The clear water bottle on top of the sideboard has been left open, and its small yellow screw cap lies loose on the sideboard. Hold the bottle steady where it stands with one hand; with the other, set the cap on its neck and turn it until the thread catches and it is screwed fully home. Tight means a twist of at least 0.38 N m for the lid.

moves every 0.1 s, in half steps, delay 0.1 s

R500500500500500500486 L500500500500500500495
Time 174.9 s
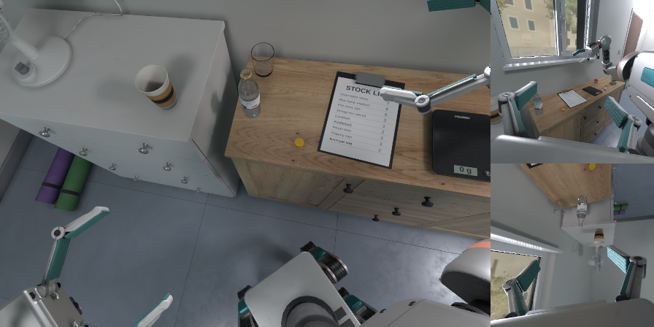C570 R555588326433550555452528417144e653620290 L453591250577507564562520424144e399659166

R491514507 L503510514498498500500
R476538520500500500473 L509526537496496500490
R459568534 L514548564494492499500
R444594545500500500486 L520564588492488499495
R437608546497496492500 L522576605490484499500
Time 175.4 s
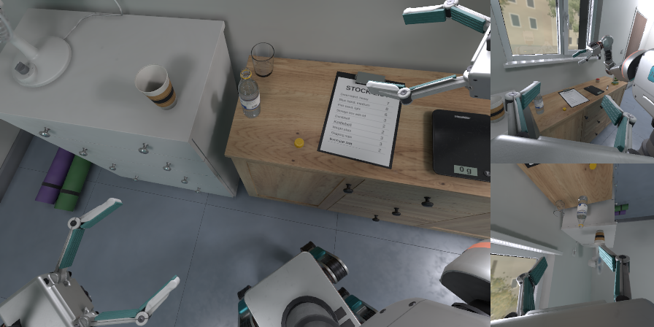C570 R552594329433550555452528417113e652622289 L454595256575508566563519425131e400660167

R438614542494488481485 L524582611490484501495e535526533
R443608535491482471500 L524582609490484501500
R451600528489478469500e502430524 L523576601490486501500
R460592522489480467486e491436533 L521568592492486501495
R464592521487480467500e463472547 L521568592490486501500
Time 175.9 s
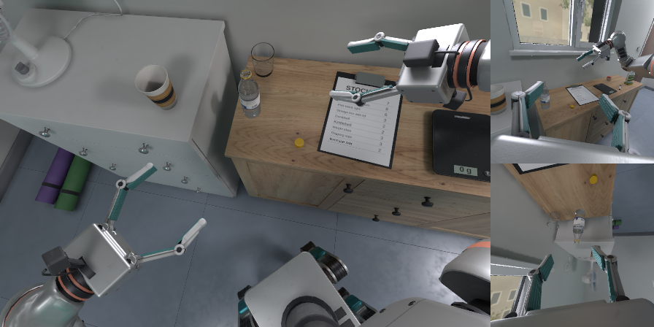C570 R540614336436562546464529412086e652620291 L459610276569512571570514430120e406665173

R462598519485478462485e440502559 L521572600490484499495
R458608516486474460500e422520565 L522578609490484499500
R457612512484472456500e413526566 L524582613490484499500
R465592505489478465500 L522566590492486501500e521502536
R478558502492486477500 L515542558e479478512
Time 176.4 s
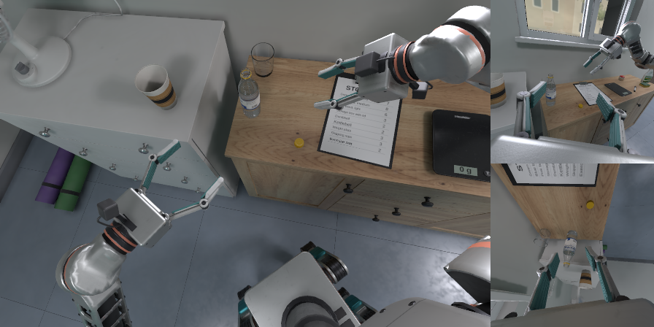C570 R533634340448580531485527405063e642619301 L463624295562517577576509436114e414668181

Le440458492
Le421444481
Le416436478
Le418428478
R500504500500500498494 L500502502500500500495e425428483
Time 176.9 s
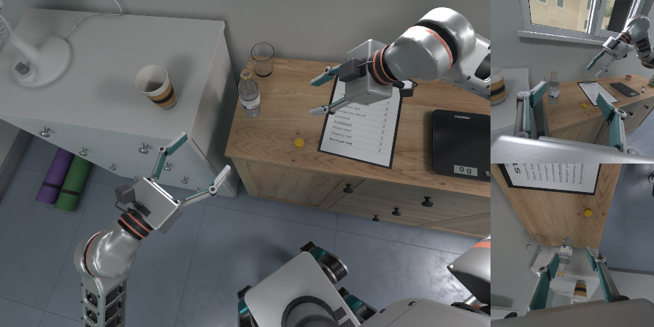C570 R531639340453584526491525404063e636620305 L464627301559518578578509439114e406661181

R492532499497494488500 L505522529496496500500e461450508
R482568498492486475500 L512548563494492499500e500482538
R472600495487478465500 L521570596490488499500e530500563
R471614493484474458500 L526580613490486499500e547510575
R473618485484472456500 L527580615490484499500e557512580
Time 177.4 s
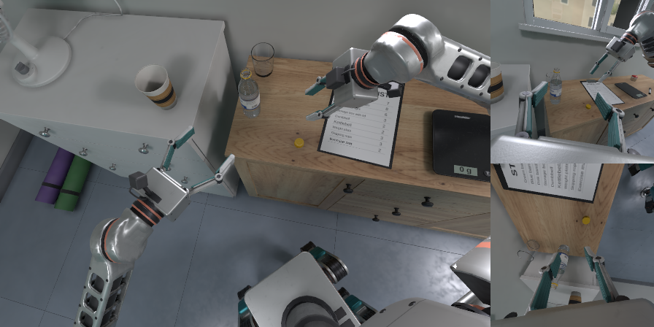C570 R528649340462590520501522402057e631621308 L466634310556521580581506441109e399653184

R476620480484472456500 L529582615490482499500
R480622476484472456500 L529582617490482501500
R484620476486474457500 L531582619488482501500
R490602479487478463500 L531576615488484501500
R496580484491482469500 L532570607490484501500
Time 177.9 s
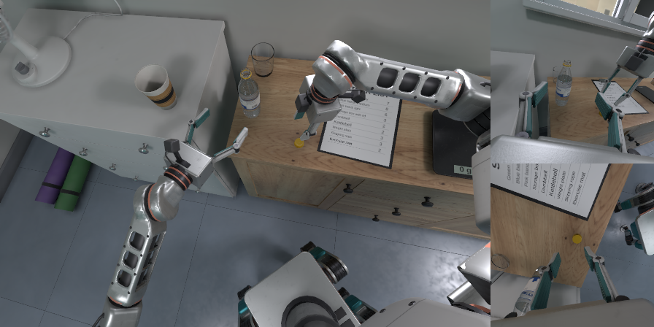C570 R524672336487599505523507403057e615624315 L472649332548526584586502450109e411655199

R499554490494488479500e461496512 L528556589492486501500
R501536494495492487500e475490510 L524542569494488501500
R500520496 L516528546
R500512498498498496500 L509516529
L506508519498496500500
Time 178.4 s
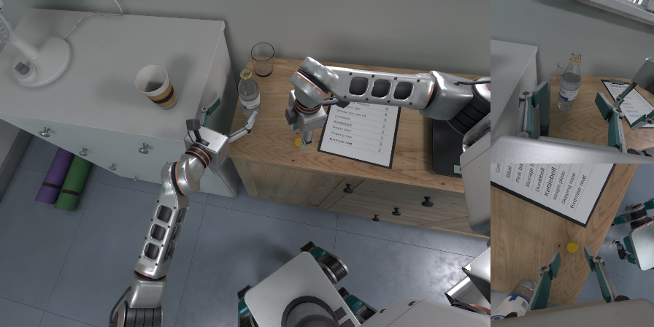C570 R524681334499600500531500405057e607624317 L476659347542530586590500456109e424655211

L503504510
hold
hold
hold
R500518498500500500496 L510508519
R500532498 L517516536
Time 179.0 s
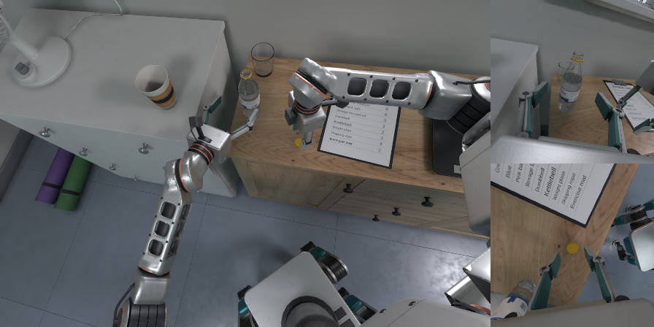C570 R524681334500600500531500405057e606623317 L477660349541531586590500457109e426655213

R500534498 L519516538e519478532
Le500474524
R500510500 L505504513500500500495e483470514
R500514498 L508508521e494470524
R502528500 L520518544e522464540
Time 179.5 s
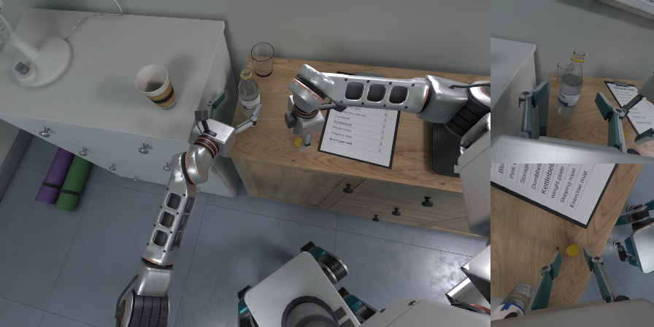C570 R524686334500600500531500405053e606625317 L479662354541531586590500457109e428651217

R502530500 L523520550e532464545
R500522500500498500497 L517514538e519466536
L506506519e498470522
R500506498 L505504513500500500491e494470518
R500514500 L512510527
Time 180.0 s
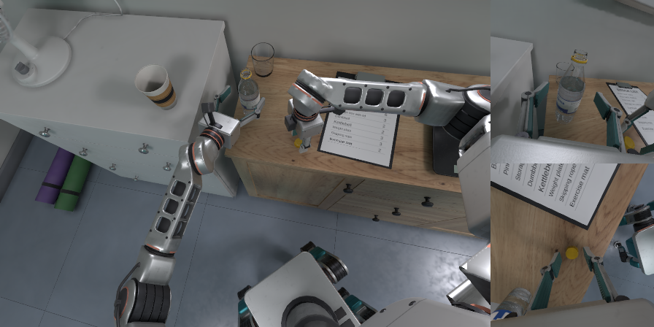C570 R524690334500600500531500405050e606627316 L482664360541531586590500457104e431645223

R502518500 L519514538
R500516500 L515512534e527468533
Le510470521
L501504508500500500490e497470516
L505504513e506472517
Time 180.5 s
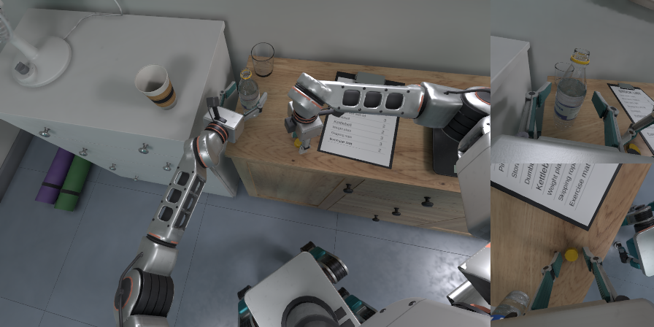C570 R524692334500600500532500405050e606629316 L485666365541531586590500457095e434639229

L510508521e522472522
L512508521
hold
L501502508
R500500500500500500460
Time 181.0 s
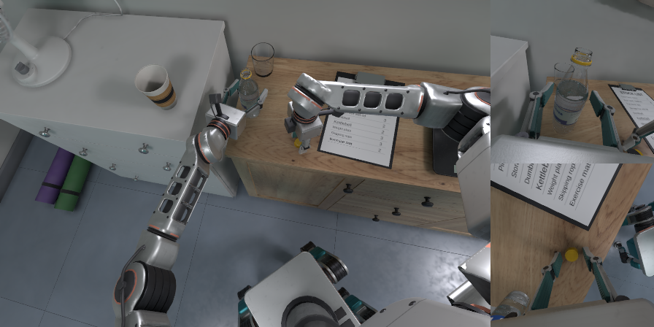C570 R524692334500600500532500405050e606629316 L486667368542531586590499456085e436635232

R500500500500500500460
R500500500500500500460
R500500500
R500500500500500500468
hold
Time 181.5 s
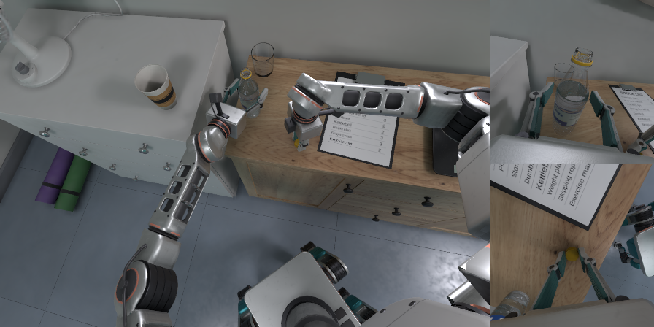C570 R524692334500600500532500405030e606629316 L486667369542531586590500456085e437634232

L500500500500500500472
hold
hold
hold
hold
hold
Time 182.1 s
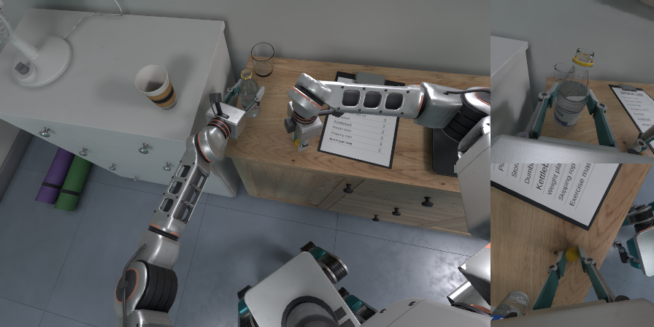C570 R524692334500600500532500405030e606629316 L486667369541531586590500457061e437634232

hold
hold
R500470502500492500500
R498440504500484500500
R491402507500474500500
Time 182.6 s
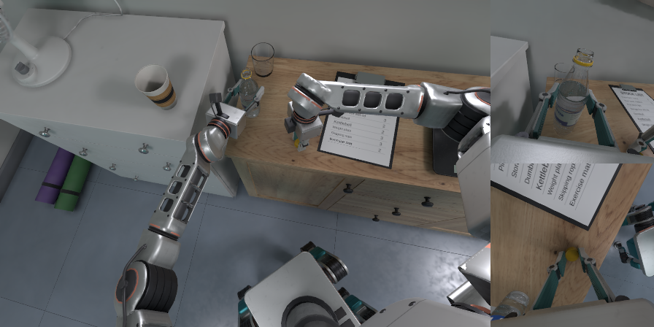C570 R524692334500600500532500405030e606628316 L486667369541531586590500457059e437634232

R485380511500466500500
R476364518500460500500
R470360525500458500500e463418527
R461362532498458500500e454418524
R454366540498458500500
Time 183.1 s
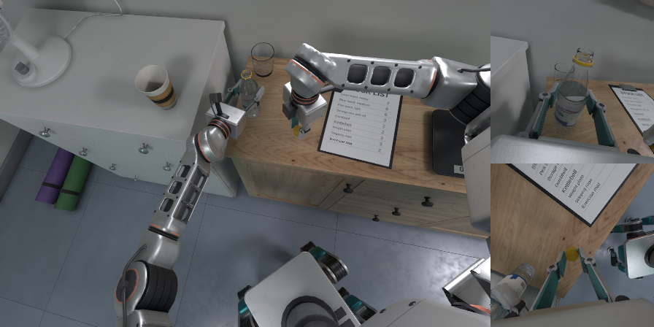C570 R521670336500600501551501414030e603615320 L486667369541531586590500457059e437635232

R443372549500458500500
R434378556500458500500
R424390563502458500500
R417402571502458500500
R408418578502458500500
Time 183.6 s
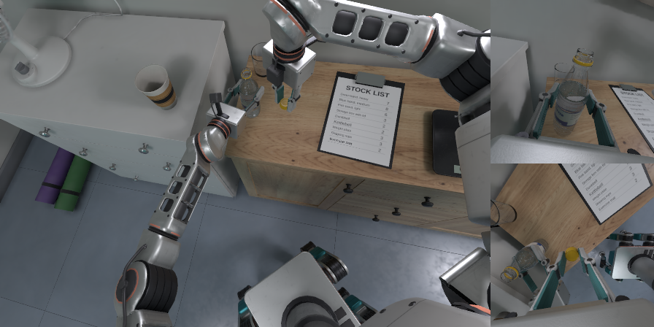C570 R510646345500600499573499432030e590598324 L486667369541531586590500457059e437635232

R404434583502458500500
R406458582502460500500
R413478576504464502500
R430494562504472502500
R447502547504480502500
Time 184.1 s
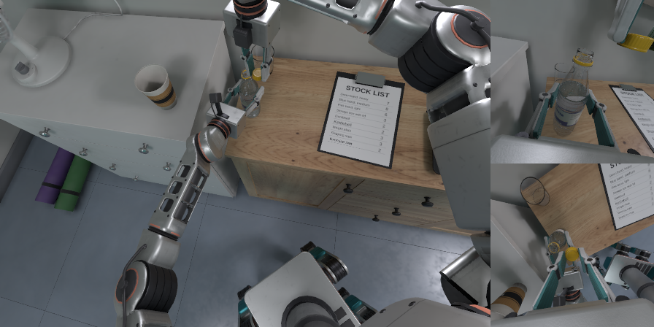C570 R493634360501600498588499453030e565585321 L486667369541531586590500457059e437634232

R467506531504486500500
R478506520
hold
R493504505500498500500
hold
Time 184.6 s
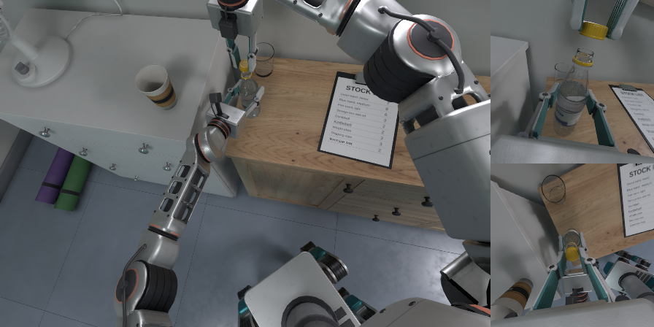C570 R486635367500600500593500462030e552583316 L486667369541531586590500457059e437634232

hold
hold
hold
hold
hold
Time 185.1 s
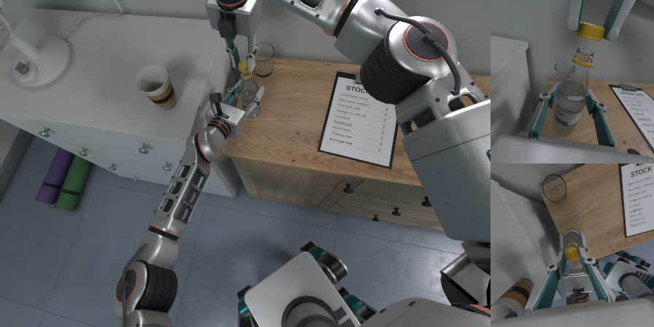C570 R485635367500600500593500463030e551583316 L486667369541531586590500457059e437635232

hold
R502512502
R504522502
R504528502
R502524500500498500500e510522505
R500518500500484500500
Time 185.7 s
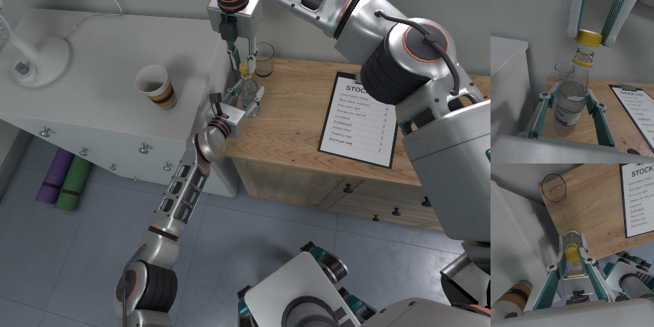C570 R486638367500600500593500463030e552585317 L486667369541531586590500457059e437634232

R500512500500470500500
R500510500500456500500
R502508500500452500500
R502506500500464500500
hold
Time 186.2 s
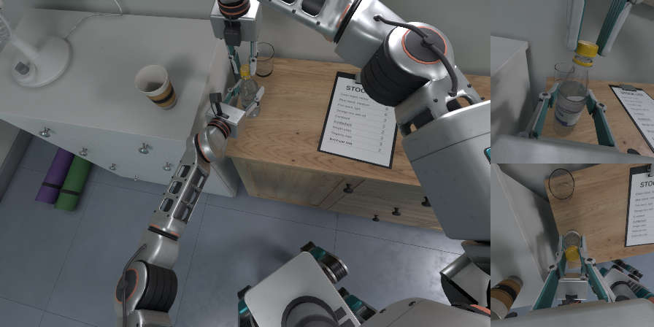C570 R486640367500600500598500481030e552587317 L486667369541531586590500457059e437634232

R500502500
R500500500500496500500
hold
R500500500
hold
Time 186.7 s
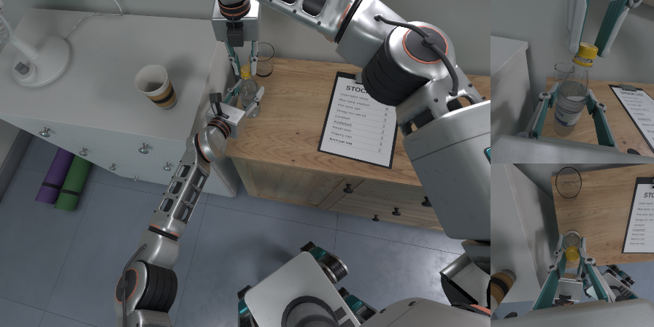C570 R486640367500600500600500490030e553587317 L486667369541531586590500457059e437634232

hold
R500504500
R500508500500508500500
R500508500500544500500
R498506500500588500500
R498506502500624500500
R498506502500642500500e498520498
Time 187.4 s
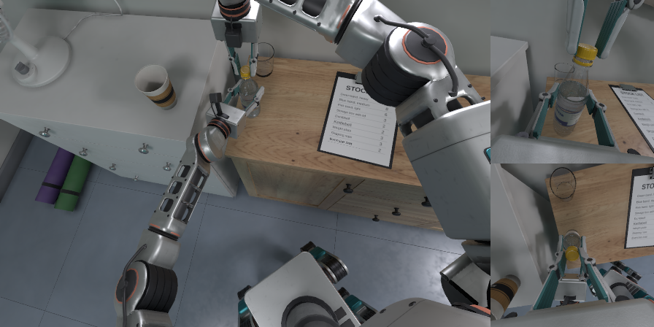C570 R486641367500600500596500474030e553587317 L486667369541531586590500457059e437634232

R500506502500650500500
R500506502500652500500
R500506502500654500500
R500506502500654500500
R500506502500654500500e504502498
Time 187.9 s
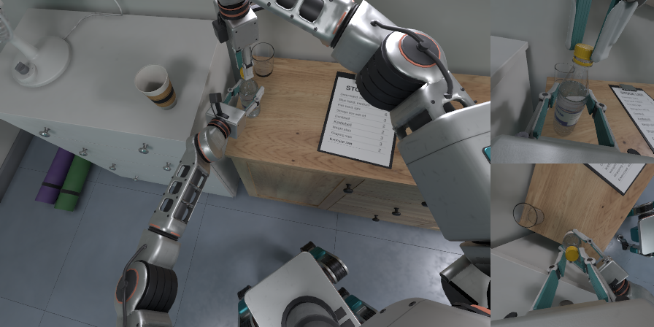C570 R485641367500600500535500406030e551590317 L486667369542531586590500457059e437634232

R502506502500654500500
R502506502500654500500
R502506502500654500500
R502506502500654500500e504504500
R502506502500654500500 L500500500500500500494
